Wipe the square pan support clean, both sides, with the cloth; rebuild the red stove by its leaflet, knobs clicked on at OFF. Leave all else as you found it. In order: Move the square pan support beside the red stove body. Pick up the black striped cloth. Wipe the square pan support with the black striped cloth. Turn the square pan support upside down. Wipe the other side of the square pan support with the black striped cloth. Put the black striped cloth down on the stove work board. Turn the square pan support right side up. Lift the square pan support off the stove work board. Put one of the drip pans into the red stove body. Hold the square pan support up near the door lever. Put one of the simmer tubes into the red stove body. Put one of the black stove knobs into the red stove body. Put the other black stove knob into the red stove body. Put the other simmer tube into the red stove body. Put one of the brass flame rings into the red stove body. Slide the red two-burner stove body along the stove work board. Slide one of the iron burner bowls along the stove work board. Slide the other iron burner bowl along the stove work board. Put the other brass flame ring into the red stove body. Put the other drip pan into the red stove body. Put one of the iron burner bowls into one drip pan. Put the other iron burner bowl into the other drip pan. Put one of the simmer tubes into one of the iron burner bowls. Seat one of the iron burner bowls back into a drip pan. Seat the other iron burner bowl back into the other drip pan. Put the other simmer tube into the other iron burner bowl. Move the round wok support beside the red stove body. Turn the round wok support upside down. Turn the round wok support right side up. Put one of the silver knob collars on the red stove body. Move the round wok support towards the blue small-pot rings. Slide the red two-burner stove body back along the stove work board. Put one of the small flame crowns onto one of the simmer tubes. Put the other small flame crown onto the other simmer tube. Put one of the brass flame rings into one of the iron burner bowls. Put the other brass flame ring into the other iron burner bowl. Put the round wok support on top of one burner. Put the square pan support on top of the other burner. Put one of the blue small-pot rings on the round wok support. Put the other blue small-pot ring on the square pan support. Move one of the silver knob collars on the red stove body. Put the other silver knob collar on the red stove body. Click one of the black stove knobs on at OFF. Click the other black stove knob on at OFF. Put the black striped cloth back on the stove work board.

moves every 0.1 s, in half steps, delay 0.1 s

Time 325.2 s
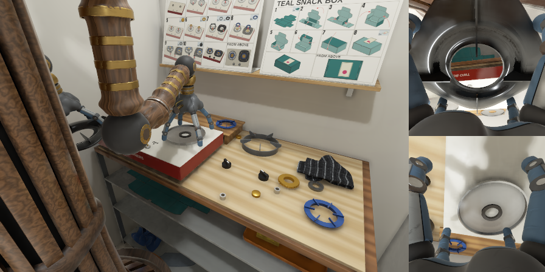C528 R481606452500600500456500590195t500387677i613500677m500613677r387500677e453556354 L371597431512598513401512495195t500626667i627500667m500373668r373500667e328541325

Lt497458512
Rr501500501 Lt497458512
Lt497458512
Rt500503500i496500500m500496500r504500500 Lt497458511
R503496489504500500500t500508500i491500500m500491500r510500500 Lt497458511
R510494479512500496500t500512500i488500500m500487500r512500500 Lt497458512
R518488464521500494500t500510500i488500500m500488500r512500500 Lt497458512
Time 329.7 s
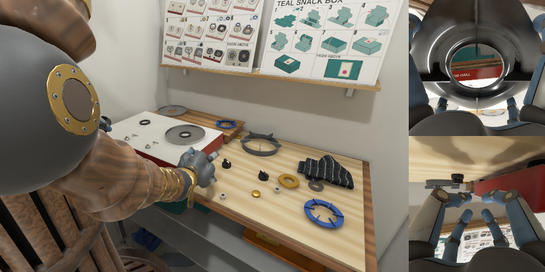C528 R498617410526541588441435548036t500472679i527500679m500527679r472500679e464513278 L371597431512598513401512495195t500626667i627500667m500373668r373500667e328541325

R501450524467504510500 Lt497458512
R501454529467504510500 Lt497458512
R503458528468504512500 Lt497458512
R509468518466504513500 Lt497458511
R514482502462506513500 Lt497458511
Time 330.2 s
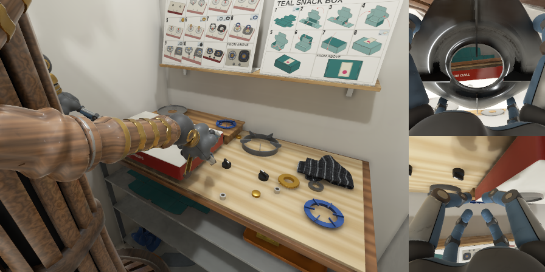C528 R499604416524567570448447567036t500472679i527500679m500527679r472500679e438517282 L371597431512598513401512495195t500626667i627500667m500373668r373500667e328541325

R521502480461508516500 Lt497458512
R526522460463510515500 Lt497458512
R530540440463510516500 Lt497458512
R532552427463510516500 Lt497458511
R533556425465510516500 Lt497458511
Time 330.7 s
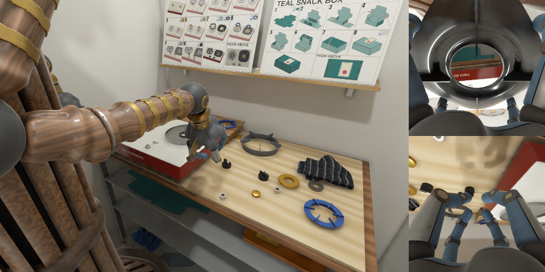C528 R505606407517589542460467586036t500472679i527500679m500527679r472500679e437527292 L371597431512598513401512495195t500626667i627500667m500373668r373500667e328541325

R534558426465510516500 Lt497458512
R530558435465508516500 Lt497458512m502565513
R523556448467506515500 Lt497458512
R516548465472504512500 Lt497458511
R510542479478504509500e524530539 Lt497458511
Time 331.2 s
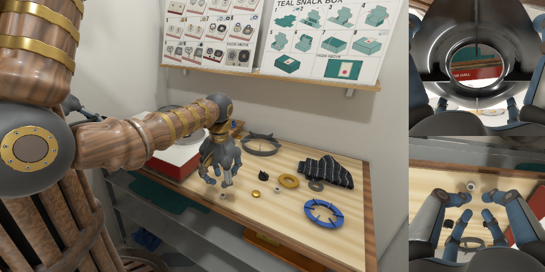C528 R513621388506599512471490595036t500472679i527500679m500527679r472500679e446533298 L371597431512598513401513495195t500626667i627500667m500373667r373500667e328541325

R504530491485502506500 Lt497458512
R500518500491500505500 Lt497458512
R498508501 Lt497458512
Lt497458511
Lt497458511
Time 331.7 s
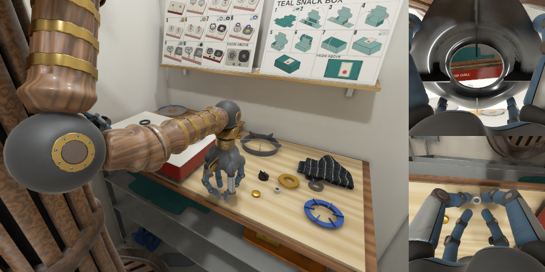C528 R514628384500600500473500596036t500472679i527500679m500527679r472500679e450538305 L371597431512598513401512495195t500626667i627500667m500373667r373500667e328541325

R500500500 Lt497458512
Lt497458512
Lt497458512
R498502501 Lt497458511m501565513
R500510500 Lt497458511i434499513
R500518500497500499500 Lt497458512
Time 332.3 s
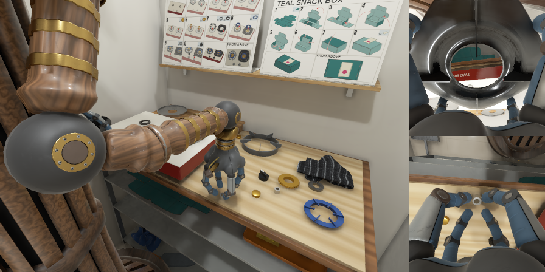C528 R514629384500600500473500596036t500472679i527500679m500527679r472500679e450538305 L371597431512598513401512495195t500626667i627500667m500373667r373500667e328541325

R500524500 Lt497458512
R499524503 Lt497458512
R499518503 Lt497458511
R498510501 Lt497458511
Lt497458512
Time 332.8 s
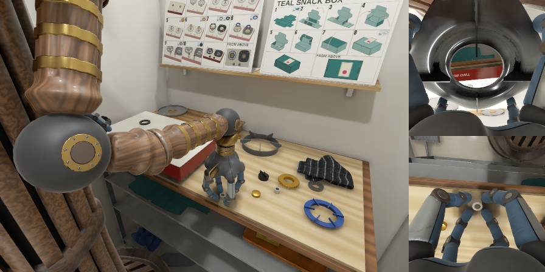C528 R515635384500600499473501596036t500472679i527500679m500527679r472500679e451539306 L371597431512598513401512495195t500626667i627500667m500373667r373500667e328541325

Lt497458512
Rt500503500i497500500m500497500r503500500 Lt497458512
Rt500505500i494500500m500495500r505500500 Lt497458511
Rt500505500m500495500 Lt497458511
Rt500505500i494500500m500494500r505500500 Lt497458512
Rt500505500i494500500m500494500r505500500 Lt497458512
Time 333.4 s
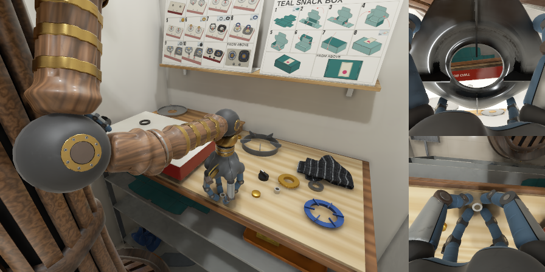C528 R514635384500600499473501596028t500476679i523500679m500524679r476500679e451539306 L371597431512598513401512495195t500626667i627500667m500373667r373500667e328541325

Rt500505500i494500500m500494500r505500500 Lt497458512
Rt500505500i493500500m500494500r505500500 Lt497458511
Rt500502499i496501498m500496498r503500498 Lt497458511
Rt500504497i492501495m500492495r508500496 Lt497458512
R500502500t500507495i488501492m500488492r512500493 Lt497458512
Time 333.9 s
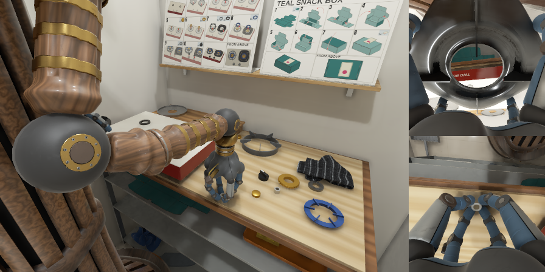C528 R514635384500600499472501596018t500481680i518499681m500519680r480500680e451539306 L371597431512598513401512495195t500626667i627500667m500373667r373500667e328541325

Rt500508495i488500493m499488493r512499493 Lt497458512
Lt497458511
Lt497458511
R498490501 Lt497458512
R496480502 Lt497458512
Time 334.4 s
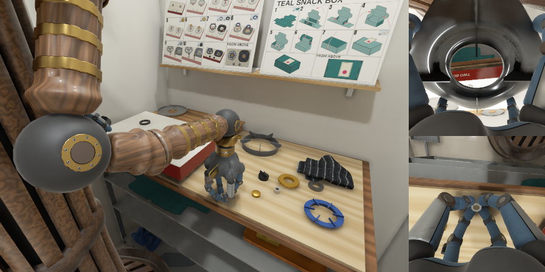C528 R515635384500600499472501596016t500482678i517499679m501517679r481500678e451539306 L371597431512598513401512495195t500626667i627500667m500373667r373500667e328541325

R488466506 Lt497458512
R479456515 Lt497458511
R463446528 Lt497458511
R447442541 Lt497458512
R435440549 Lt497458512
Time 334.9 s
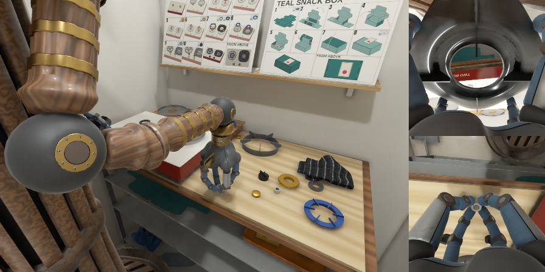C528 R510625388500600499473501596016t500482678i517499679m501517679r481500678e450538305 L371597431512598513401512495195t500626667i627500667m500373667r373500667e328541325

R427442555 Lt497458512
R424448557 Lt497458511
R422454558 Lt497458511
R421462561i488502493m498489494 Lt497458512
R418474564 Lt497458512
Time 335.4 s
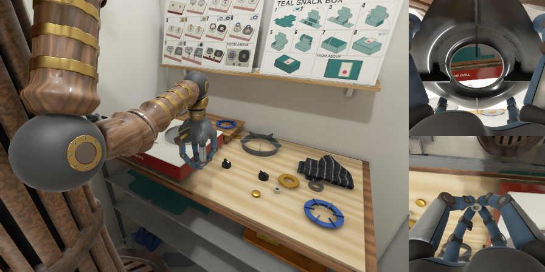C528 R491610402501600499473501596016t500482678i517499679m501517679r481500678e449540307 L371597431512598513401512495195t500626667i627500667m500373667r373500667e328541325

R416486565 Lt497458512
R415494566 Lt497458511
R412500565 Lt497458511
R412500565 Lt497458512
R412498565 Lt497458512
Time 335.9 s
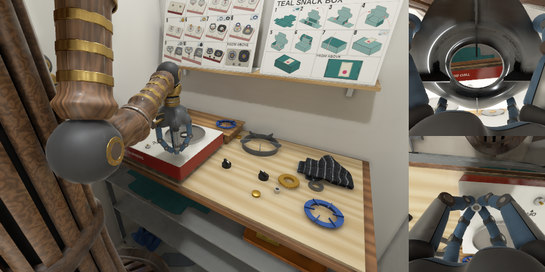C528 R468607420501600499473501596016t500482678i517499679m500517679r481500678e451546319 L371597431512598513401512495195t500626667i627500667m500373667r373500667e328541325

R413500567 Lt497458512
R413500567 Lt497458511
R412500565 Lt497458511
R414498564 Lt497458512
R416500563 Lt497458512
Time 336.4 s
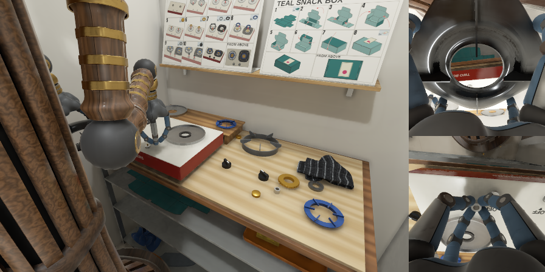C528 R444607439501600499473501596016t500482678i517499679m500517679r481500678e453553337 L371597431512598513401512495195t500626667i627500667m500373667r373500667e328541325

R424504557 Lt497458512
R438510545 Lt497458511
R457518531 Lt497458511
R473522518 Lt497458512
R488520506 Lt497458512
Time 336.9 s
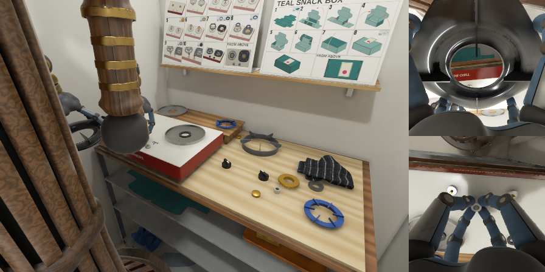C528 R426609453501600499473502596016t500482678i517499679m500517679r481500678e452556355 L371597431512598513401512495195t500626667i627500667m500373667r373500667e328541325

R497518499i489501494r511498494 Lt497458512
R501512497 Lt497458511m501566513
R502506499 Lt497458511
R501502497 Lt497458512
Lt497458512
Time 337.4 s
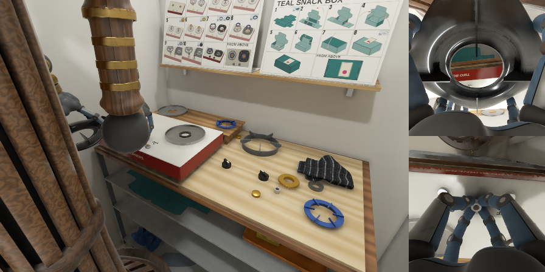C528 R424614454500600499473501596016t500482678i517499679m500517679r481500678e452556356 L371597431512598513401512495195t500626667i627500667m500373668r373500667e328541325

Lt497458512
Lt497458511
Lt497458511
Lt497458512
Lt497458512
R500498496 Lt497458512
Lt497458512
Lt497458511
R501500497 Lt497458511
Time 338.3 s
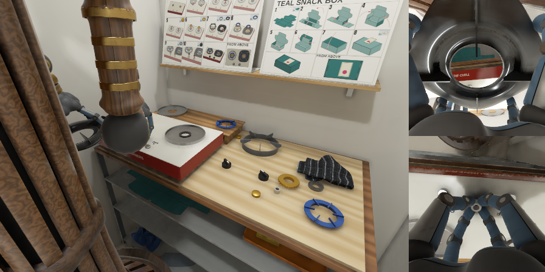C528 R424614454500600499473501596016t500482678i517499679m500517679r481500678e452556355 L371597431512598513401513495195t500626667i627500667m500373668r373500667e328541325

Lt497458512
Rt500504498i494500497m499494497r506499497 Lt497458512
Rt500499500i499500500m500499500r501500500 Lt497458512
Ri501500500m500501500r499500500 Lt497458511
Rt500499500i501500500m500502500r498500500 Lt497458511
Rt500498499i502500499m500502499r498500499 Lt497458512
Rt500497499i503500499m500503499r497500499 Lt497458512
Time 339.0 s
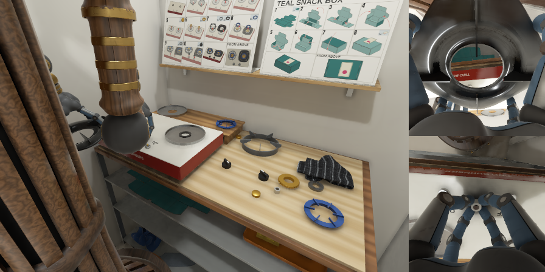C528 R424614454500600499473501596020t500480679i519499679m500519679r479500679e452556355 L371597431512598513401513495195t500626667i627500667m500373668r373500667e328541325

Rt500495500i507501500m500506500r495500500 Lt497458512
Rr496500501 Lt497458511
Rt500498501 Lt497458511
Lt497458512
R501494497 Lt497458512
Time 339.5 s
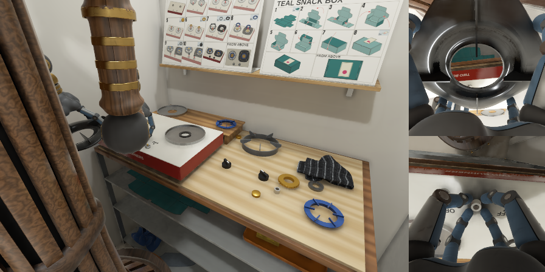C528 R424614454500600499473501596031t500475679i525500679m500525679r474500679e452556355 L371597431512598513401513495195t500626667i627500667m500373668r373500667e328541325

R504486498 Lt497458512
R513480495 Lt497458511
R528474493 Lt497458511
R550474488t500494500i505500500m500506500r495500500 Lt497458512
R577476483500502500500t500490500i510500500m500510500r490500500 Lt497458512
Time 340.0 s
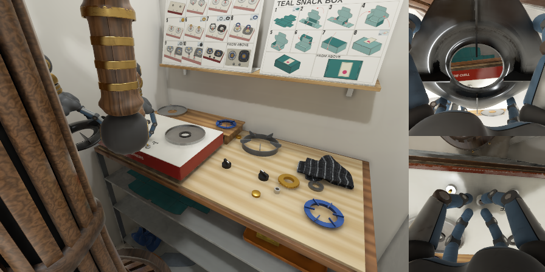C528 R428609453500600499472501596031t500474679i526500679m500525679r474500679e452556354 L371597431512598513401513495195t500626667i627500667m500373668r373500667e328541325

R593480480t500491500 Lt497458512
R603486477500502500500m500506500 Lt497458511
R609490476500504500500 Lt497458511
R609490476 Lt497458512
R609490476501502497500 Lt497458512
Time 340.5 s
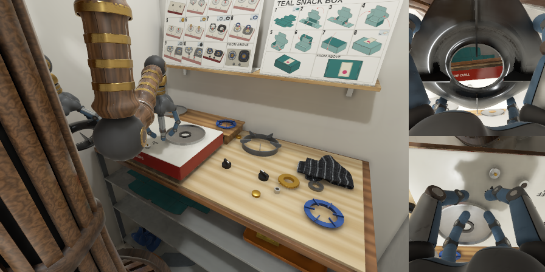C528 R455605447499600500475500597051t500465679i535500679m500535679r465500679e452555346 L371597431512598513401513495195t500626667i627500667m500373668r373500667e328541325

R607490477501502497500 Lt497458512
R607490477499504498500 Lt497458511
R608492478499504498500 Lt497458511
R604502479 Lt497458512
R601514478501502497500 Lt497458512
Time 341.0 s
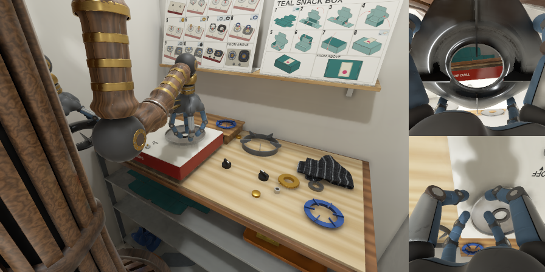C528 R485603441499600500477500597052t500464679i535500679m500536679r464500679e452555345 L371597431512598513401513495195t500626667i627500667m500373668r373500667e328541325

R597528479501504497500 Lt497458512
R593544480 Lt497458511
R589554481 Lt497458511
R585560481499502498500 Lt497458512
R575558484501504497500 Lt497458512
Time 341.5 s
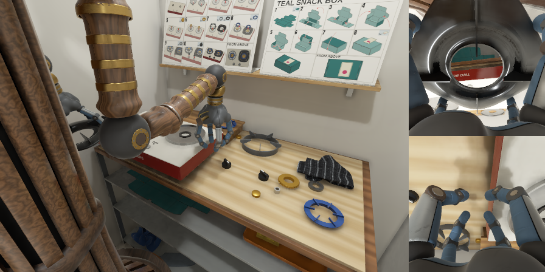C528 R510614436499600500479500598052t500464679i535500679m500536679r464500679e454555349 L371597431512598513401512495195t500626667i627500667m500373668r373500667e328541325

R559552488 Lt497458512
R540538491 Lt497458511
R521524494 Lt497458511
R507514496 Lt497458512
Lt497458512
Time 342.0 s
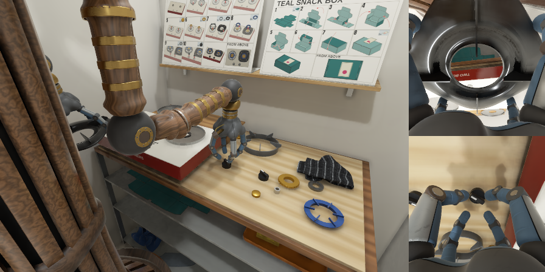C528 R523625433499600500480500598052t500464679i535500679m500536679r464500679e456556354 L371597431512598513401512495195t500626667i627500667m500373668r373500667e328541325

R497500499500500500500 Lt497458512
Lt497458511
Lt497458511
Lt497458512
Lt497458512
R496496500 Lt497458512
Lt497458512
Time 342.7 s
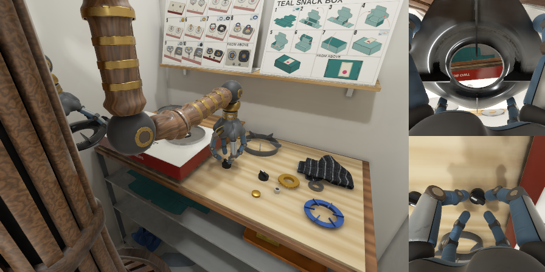C528 R523625433499600500480500598052t500464679i535500679m500536679r464500679e456556354 L371597431512598513401512495195t500626667i627500667m500373668r373500667e328541325

Lt497458511
Lt497458511
Lt497458512
R499500498500502500500 Lt497458512
R499500498500506500500 Lt497458512
R499498498500510500500 Lt497458511
R499498498500520500500 Lt497458511
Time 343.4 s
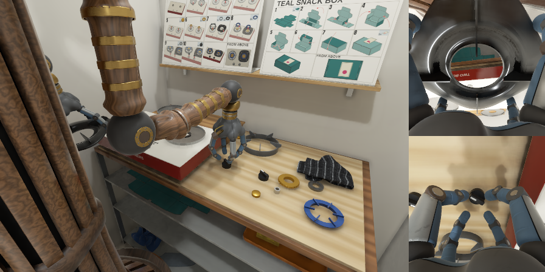C528 R523625433499600500482500598052t500464679i535500679m500536679r464500679e456556354 L371597431512598513401512495195t500626667i627500667m500373668r373500667e328541325

R499500498500530500500 Lt497458512
R499500498500540500500 Lt497458512
R499500498500546500500 Lt497458512
R497500499499550498500 Lt497458511
R497502499499552498500 Lt497458511
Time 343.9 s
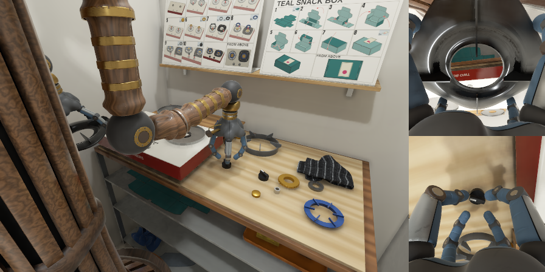C528 R523626433499600500513500599052t500464679i535500679m500536679r464500679e455556355 L371597431512598513401512495195t500626667i627500667m500373668r373500667e328541325

R499502498500552500500 Lt497458512
R499500498502552499500 Lt497458512
R497500499502552499500 Lt497458512
R498502496500554500500 Lt497458511
R499502498500552500500 Lt497458511
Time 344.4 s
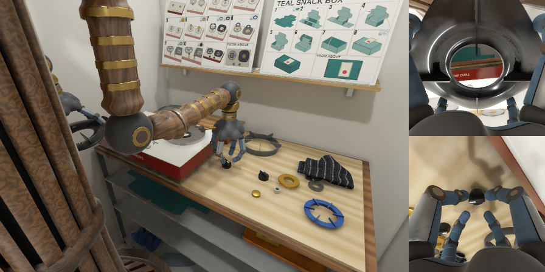C528 R522626433500600500559500581052t500464679i535500679m500536679r464500679e454556355 L371597431512598513401512495195t500626667i627500667m500373668r373500667e328541325

R497500499500550500500 Lt497458512
R499502498500550500500 Lt497458512
R499504498500546500500 Lt497458512
R499508498500538500500 Lt497458511
R499512498500528500500 Lt497458511
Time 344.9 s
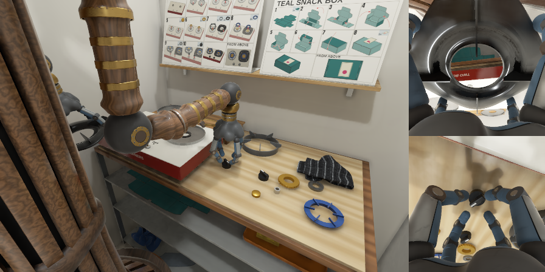C528 R522627433500600500589500545052t500464679i535500679m500536679r464500679e453556356 L371597431512598513401512495195t500626667i627500667m500373668r373500667e328541325

R499516498500516500500 Lt497458512
R499516498500508500500 Lt497458512
R499512498 Lt497458512
R497508499502502499500t500503500i497500500m500498500r503500500 Lt497458511
Rt500505500i495500500m500496500r505500500 Lt497458511
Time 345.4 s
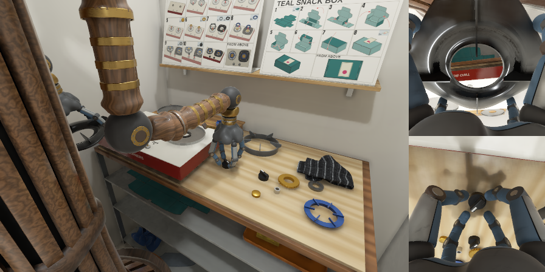C528 R522632433500600499595500531052t500464679i535500679m500536679r464500679e453556356 L371597431512598513401512495195t500626667i627500667m500373668r373500667e328541325

Rt500505500i495500500m500496500r505500500 Lt497458512
R499498498t500505500i495500500m500495500r505500500 Lt497458512
Rt500505500i495500500m500495500r505500500 Lt497458512
Rt500505500i494500500m500495500r505500500 Lt497458511
Rt500505500i497500500m500495500r502500500 Lt497458511
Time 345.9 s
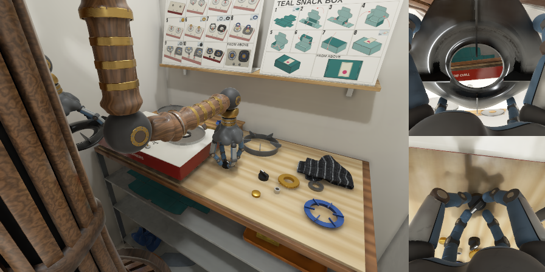C528 R522632433500600500595500530039t500472679i529500679m500530679r471500679e453556356 L371597431512598513401512495195t500626667i627500667m500373668r373500667e328541325

Rt500505500i500500499m500495500r501500499 Lt497458512
Rt500505500i500500499m500495500 Lt497458512
Rt500505500m500495500r501500499 Lt497458512
Rt500505500m500495500 Lt497458511
Rt500505500m500495500 Lt497458511
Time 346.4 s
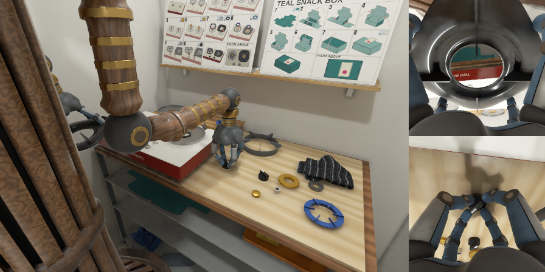C528 R522632433500600500595500530023t500480679i529500679m500523679r471500679e453556356 L371597431512598513401512495195t500626667i627500667m500373668r373500667e328541325

Rt500505497i491500496m500492496r509500496 Lt497458512
Rt500510493i483500492m500484490r517500492 Lt497458512
Rt500515490i477500488m500477485r523500488 Lt497458512
Lt497458511
R499496498r521500489 Lt497458511
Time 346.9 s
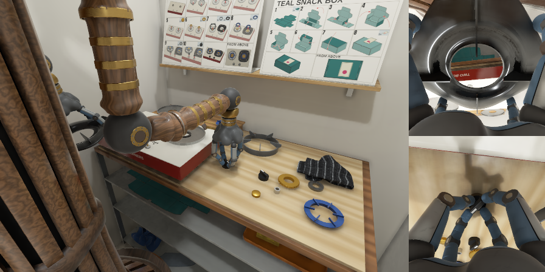C528 R522632433500600500595500530023t500481679i527500679m501523679r473500678e453556356 L371597431512598513401512495195t500626667i627500667m500373668r373500667e328541325

R499490498 Lt497458512
R499480498 Lt497458512
R499464498 Lt497458512
R499448498 Lt497458511
R497434499 Lt497458511
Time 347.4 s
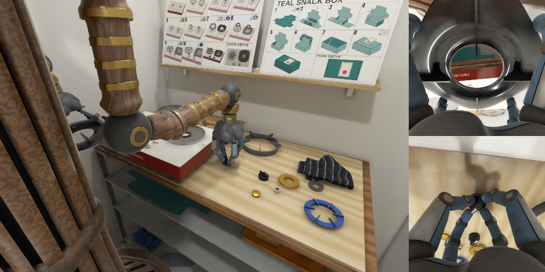C528 R522626433500600500595500530023t500481679i527500679m501523679r473500678e453556356 L371597431512598513401512495195t500626667i627500667m500373668r373500667e328541325

R495428498500498500500 Lt497458512
R483434497498490501500 Lt497458512
R465444498498482501500 Lt497458512
R442460496500472500500 Lt497458511
R420474494500462500500 Lt497458511
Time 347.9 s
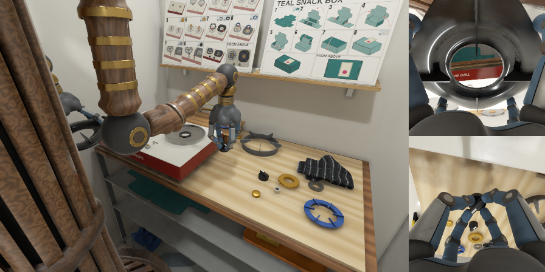C528 R517610433501600500592499539023t500481679i527500679m501523679r473500678e452556355 L371597431512598513401512495195t500626667i627500667m500373668r373500667e328541325

R405486495498452501500 Lt497458512
R398490494498446501500 Lt497458512
R395492493501444502500 Lt497458512
R395492493501444502500 Lt497458511
R395494493499444503500 Lt497458511
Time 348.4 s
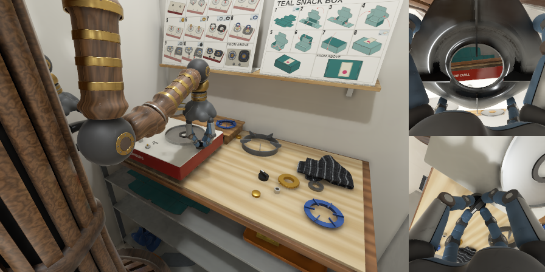C528 R491606432501600500564499577023t500481679i527500679m501523679r473500678e448553340 L371597431512598513401512495195t500626667i627500667m500373668r373500667e328541325

R395494493499444503500 Lt497458512
R395492493501446502500 Lt497458512
R398494494501446502500 Lt497458511
R408500495500452500500 Lt497458511
R422506497500462500500 Lt497458512
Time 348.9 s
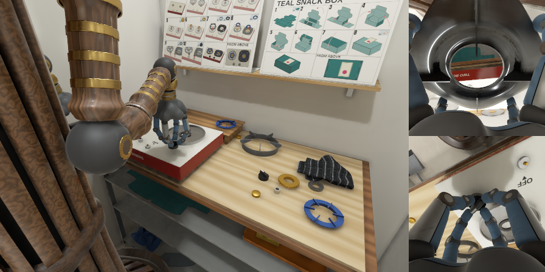C528 R463605430501600500517500599023t500481679i527500679m501523679r473500678e450550329 L371597431512598513401512495195t500626667i627500667m500373668r373500667e328541325

R445512497499474503500 Lt497458512
R467520497499482503500 Lt497458511
R486522498i478501488m499477486r521498489 Lt497458511
R495518498 Lt497458512
R499512498 Lt497458512
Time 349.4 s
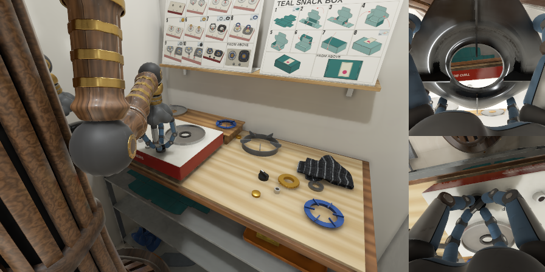C528 R452609430501600500498500600023t500481679i527500678m500523679r473500678e453550327 L371597431512598513401512495195t500626667i627500667m500373668r373500667e328541325

R500508500 Lt497458511
R500504500 Lt497458511
Lt497458512
Lt497458512
Lt497458511
Lt497458511
Lt497458512
R502500499 Lt497458512
Lt497458511
